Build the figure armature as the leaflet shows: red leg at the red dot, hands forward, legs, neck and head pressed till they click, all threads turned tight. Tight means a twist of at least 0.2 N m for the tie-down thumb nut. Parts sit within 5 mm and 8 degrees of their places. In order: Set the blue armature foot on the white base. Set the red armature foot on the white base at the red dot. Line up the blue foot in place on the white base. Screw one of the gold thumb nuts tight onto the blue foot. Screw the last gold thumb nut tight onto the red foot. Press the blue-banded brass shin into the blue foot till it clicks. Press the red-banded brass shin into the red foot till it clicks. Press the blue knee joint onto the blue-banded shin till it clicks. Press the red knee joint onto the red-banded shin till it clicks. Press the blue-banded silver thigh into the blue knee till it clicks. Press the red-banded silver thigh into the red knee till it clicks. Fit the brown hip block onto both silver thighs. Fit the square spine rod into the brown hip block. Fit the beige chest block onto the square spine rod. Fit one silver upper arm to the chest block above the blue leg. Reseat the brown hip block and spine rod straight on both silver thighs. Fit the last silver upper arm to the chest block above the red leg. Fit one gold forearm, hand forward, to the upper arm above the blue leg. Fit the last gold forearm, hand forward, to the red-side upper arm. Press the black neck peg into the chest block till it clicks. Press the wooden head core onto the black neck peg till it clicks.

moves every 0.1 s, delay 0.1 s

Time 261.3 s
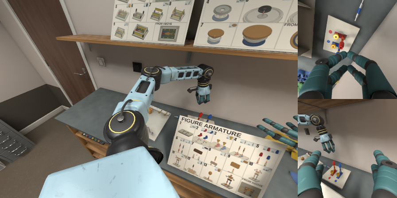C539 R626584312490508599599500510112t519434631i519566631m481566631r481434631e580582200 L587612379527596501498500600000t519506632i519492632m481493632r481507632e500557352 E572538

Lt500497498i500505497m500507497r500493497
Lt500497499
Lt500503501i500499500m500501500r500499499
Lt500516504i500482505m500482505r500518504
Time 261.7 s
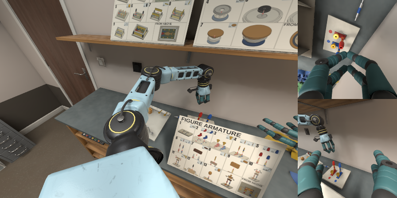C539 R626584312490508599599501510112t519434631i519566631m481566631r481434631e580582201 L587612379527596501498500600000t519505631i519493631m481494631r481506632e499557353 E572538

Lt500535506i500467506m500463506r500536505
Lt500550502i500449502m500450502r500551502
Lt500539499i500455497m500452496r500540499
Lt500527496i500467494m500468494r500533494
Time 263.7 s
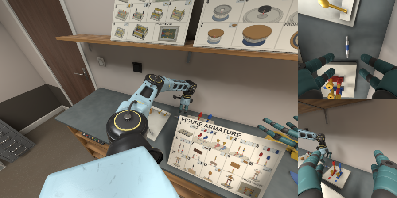C539 R626584312490508599599501510112t519434631i519566631m481566631r481434631e580582200 L564646391500600500534500594048t519532616i519468618m481467618r481533618e501566352 E572538

L498533499t500499499i500501499m500501499r500498499
L499520498t500494497i500511496m500511496r500489496
Lt500499499i500502499m500502499r500499499
L499502498t500496498i500506498m500506498r500494498
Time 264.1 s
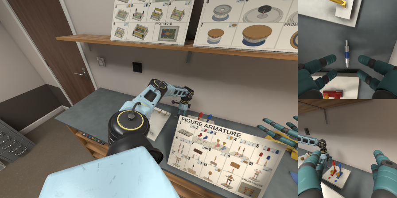C539 R626584312490508599599501510112t519434631i519566631m481566631r481434631e580582200 L563657391500600500534500594036t519526612i519474613m481473614r481526613e505572350 E572538

Lt500503501i500497499m500497499r500503499
hold
Lr500503500
L499501499t500498498i500503497m500503497r500497497
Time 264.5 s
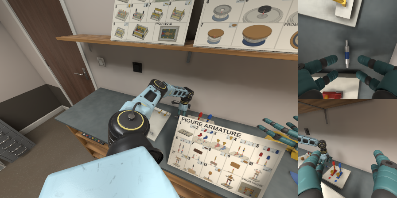C539 R626584312490508599599501510112t519434631i519566631m481566631r481434631e580582200 L563658391500600500534500594038t519527612i519473612m481473613r481527612e505572350 E572538

L499510498500498500500i500507497m500507497r500497497
L499519498500496500500i500502498m500504498r500498498
L499525498t500497499i500502499m500502499r500498499
L499525498t500497499i500502499m500502499r500496499
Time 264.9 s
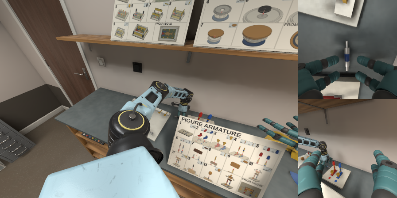C539 R626584312490508599599501510112t519434631i519566631m481566631r481434631e580582200 L563662391500600500531500595032t519525610i519477610m481477610r481524610e507574349 E572538

L499520498t500500499i500501499r500500499
L499513498t500498498i500506497m500507497r500495497
L499506498t500499499i500501499m500501499r500499499
Lt500496499i500504498m500504498r500495498
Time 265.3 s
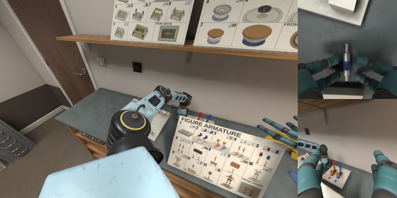C539 R626584312490508599599501510112t519434631i519566631m481566631r481434631e580582200 L563669391500600500530500595027t519523608i519480608m481480609r481522608e511579346 E572538

Lt500495498i500506497m500505497r500493497
Lt500500501i500499501m500499501r500500501
Lt500501502
Lt500502502
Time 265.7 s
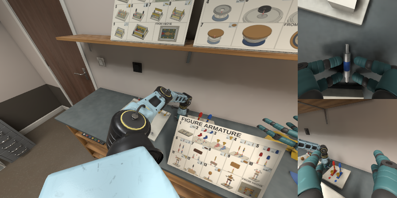C539 R626584312490508599599501510112t519434631i519566631m481566631r481434631e580582200 L564670391500600500530500595021t519520608i519483607m481483607r481518607e511580346 E572538

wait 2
L498499498m500499500
L498500498
hold
L499500498
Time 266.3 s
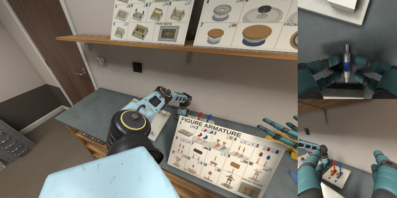C539 R626584312490508599599501510112t519434631i519566631m481566631r481434631e580582200 L563670391500600500530500595025t519521609i519479609m481480609r481520609e511580346 E572538

L499500498
L499501498
hold
L499500498
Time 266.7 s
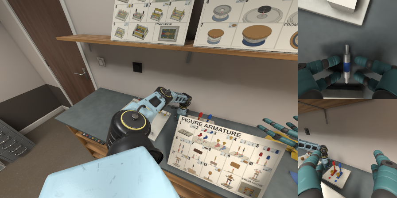C538 R626584312490508599599501510112t519434631i519566631m481566631r481434631e580582201 L563670391500600500530500595025t519521609i519479609m481479609r481520609e512580346 E572538

hold
Lr500500501
Lt500500501m500500501
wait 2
Lt500495500i500505500m500505500r500495500
hold
L499500497t500495500m500505500
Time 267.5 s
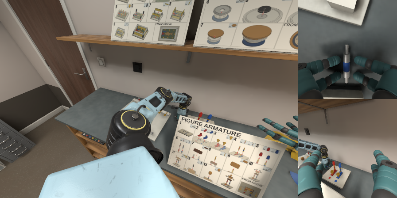C538 R626584312490508599599501510112t519434631i519566631m481566631r481434631e580582201 L564670391500600500530500595021t519518609i519481609m481481609r481519609e512580346 E572538

Lt500495500i500505500m500505500r500495500
Lt500495500i500505500m500504500r500496500
Lm500504500r500496500
Lt500499501i500500501m500504501r500496501
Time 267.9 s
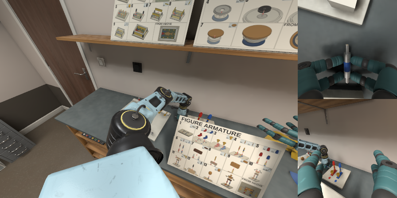C538 R626584312490508599599501510112t519434631i519566631m481566631r481434631e580582201 L564670391500600500530500595010t519512609i519486609m481486609r481513609e512580346 E572538

Lt500500499i500502499m500501499r500499499
Lt500498498i500504497m500504497r500497497
Lt500496496i500507495m500505495r500495495
Lt500496497i500506496m500505496
Lt500497498r500495497
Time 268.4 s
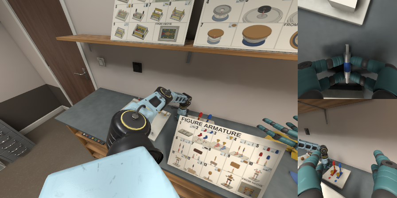C539 R626584312490508599599501510112t519434631i519566631m481566631r481434631e580582201 L563670391500600500530500595008t519512608i519487608m481488608r481512608e511580346 E572538

Lm500504498
hold
hold
L499499498
L498500498
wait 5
L499496498
L499492498
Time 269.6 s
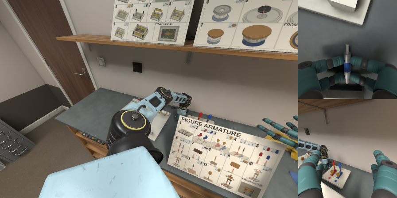C538 R626584312490508599599501510112t519434631i519566631m481566631r481434631e580582201 L563671391500600500530500595008t519512608i519488608m481488608r481512608e511580346 E572538

L499489498
L498487498
L498487498
L498487498
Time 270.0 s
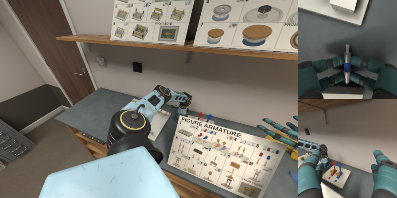C539 R626584312490508599599501510112t519434631i519566631m481566631r481434631e580582200 L563668391500600500530500595008t519512608i519488608m481488608r481512608e510578347 E572538

L499491498
hold
hold
hold
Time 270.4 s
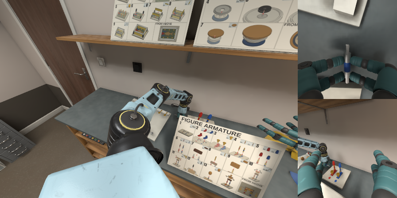C539 R626584312490508599599501510112t519434631i519566631m481566631r481434631e580582200 L563665391500600500530500595008t519512608i519488608m481488608r481512608e508576348 E572538

L499498498
hold
hold
L499498498
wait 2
L499493498
L499487498
L500480497500500498500
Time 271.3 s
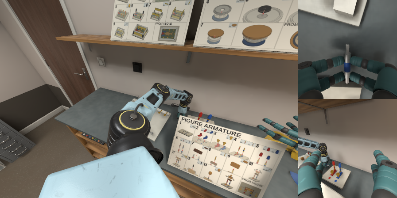C539 R626584312490508599599501510112t519434631i519566631m481566631r481434631e580582200 L563665391500600500530500595008t519512608i519488608m481488608r481512608e508576348 E572538

L501476496501499496500
L504471495501498493500
L506467494501497491500
L510464492501496485500
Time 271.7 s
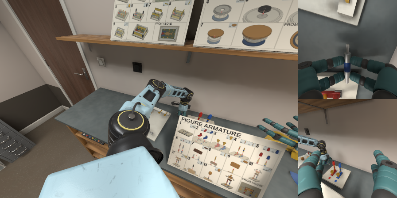C539 R626584312490508599599501510112t519434631i519566631m481566631r481434631e580582200 L564657390504600501529498596008t519512608i519488608m481488608r481512608e502571351 E572538

L514463490501495480500
L518463488501494475500
L520463487500493473500
L522464486500493471500
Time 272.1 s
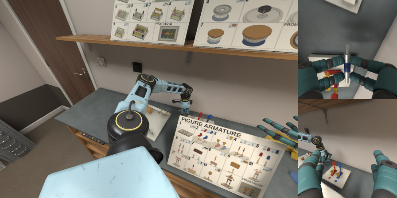C539 R626584312490508599599501510112t519434631i519566631m481566631r481434631e580582200 L569645388524597504523490597008t519512608i519488608m481488608r481512608e490566354 E572538

L523465486499492469500
L524468485499493468500
L524469485498493468500t500497499m500505496
L525471484498494468500
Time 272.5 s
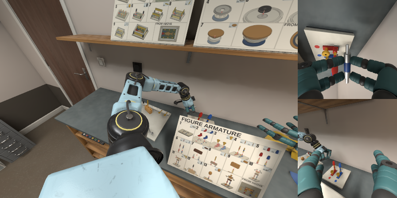C539 R626584312490508599599501510112t519434631i519566631m481566631r481434631e580582201 L578633384556583508510484598008t519512608i519488608m481488608r481512608e479564354 E572538

L527473484497494468500
L529475483497495468500
L530478482496496468500
L532480481496497468500
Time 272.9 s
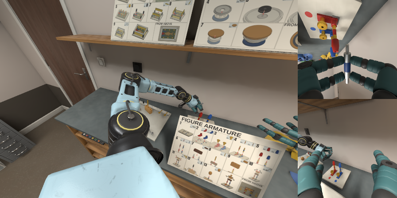C539 R627584312490508599599501510112t519434631i519566631m481566631r481434631e580582201 L589623379581558511497486599008t519512608i519488608m481488607r481512608e474564354 E572538

L532483480496497468500i500504498m500504498
L531488480496497470500
L528494482497498473500
L524499486497498478500
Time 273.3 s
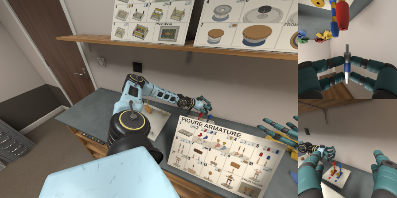C539 R627584312490508599599501510112t519434631i519566631m481566631r481434631e580582201 L600616373596525512490493599008t519512608i519488608m481488607r481512608e480567354 E572538

L520503488498499482500
L514507491498499487500
L508509493499500491500
L504507496
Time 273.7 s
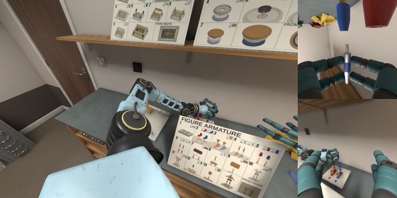C539 R626584312490508599599501510112t519434631i519566631m481566631r481434631e580582201 L608616370599503513487499599008t519512608i519488608m481488607r481512608e488573353 E572538

hold
hold
hold
hold
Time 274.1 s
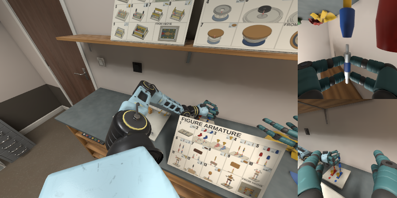C539 R626584312490508599599501510112t519434631i519566631m481566631r481434631e580582201 L609618369599499512488500599008t519512608i519488608m481488607r481512608e491575353 E572538

L499499498
hold
L499500498
L499501498500500501500
L498503498500500502500
L498504498
L499503498
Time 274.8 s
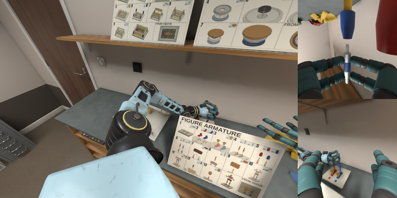C539 R626584312490508599599501510112t519434631i519566631m481566631r481434631e580582201 L609619369599500512488500599008t519512608i519488608m481488607r481512608e491575353 E572538

L499502498
hold
hold
Lt500497498m500503499
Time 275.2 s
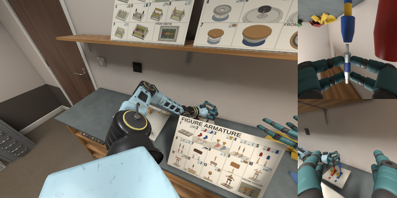C539 R626584312490508599599501510112t519434631i519566631m481566631r481434631e580582201 L609620369599501512488500599008t519512608i519488608m481488607r481512608e491576352 E572538

hold
hold
L500498499
L500499499
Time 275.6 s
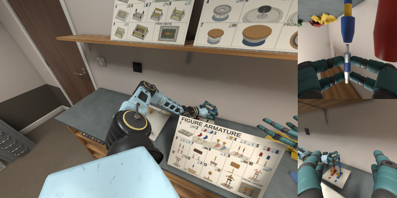C539 R626584312490508599599501510112t519434631i519566631m481566631r481434631e580582201 L609620369599501512488500599008t519512608i519488608m481488608r481512608e491576352 E572538

L500501499
L499503499
L499505499
L499504498
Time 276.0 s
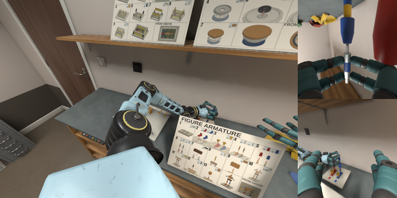C539 R626584312490508599599501510112t519434631i519566631m481566631r481434631e580582201 L609621369599501512488500599008t519512608i519488608m481488608r481512608e492576352 E572538

hold
hold
hold
hold
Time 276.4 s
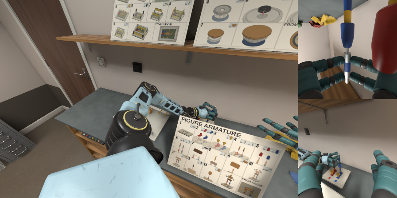C539 R626584312490508599599501510112t519434631i519566631m481566631r481434631e580582201 L609622369599501512488500599008t519512608i519488608m481488608r481512608e492576352 E572538

hold
L499501499
L499502499
L499503499
L499502499
hold
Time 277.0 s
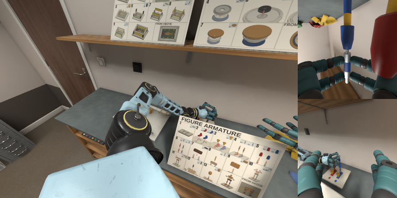C539 R626584312490508599599501510112t519434631i519566631m481566631r481434631e580582201 L609623369599501512488500599008t519512608i519488608m481488608r481512608e493577352 E572538

L499500498
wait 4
Li500503498r500496498
Lt500499499i500501499m500501499r500499499
Lt500501500i500499500m500499500r500501500
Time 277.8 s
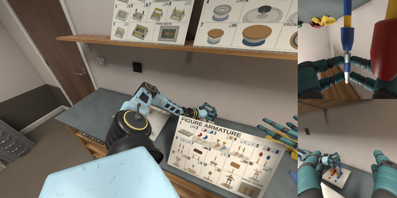C539 R626584312490508599599501510112t519434631i519566631m481566631r481434631e580582201 L609624369599501512488500599008t519512608i519488608m481488608r481512608e493577352 E572538

Lt500503500i500497500m500497500r500503500
Lt500505500i500495500m500495500r500505500
Lt500509500i500491500m500491500r500509500
Li500494501m500494501r500507501
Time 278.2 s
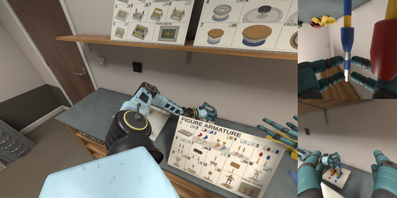C539 R626584312490508599599501510112t519434631i519566631m481566631r481434631e580582201 L609624369599501512488500599015t519515608i519484608m481484608r481515608e493577352 E572538

Lt500504501
hold
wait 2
L494499498
L488499497
